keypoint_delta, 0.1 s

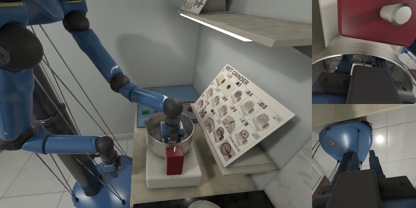R -237 719 386, -1 100 0, 8 0 -100, 26. L 56 568 439, 0 100 0, -100 0 -4, 45. Base. Camera 758, -2 59 80, 100 4 0

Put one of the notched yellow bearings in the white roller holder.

R500500500 L500501500485499499515500500 B500500500
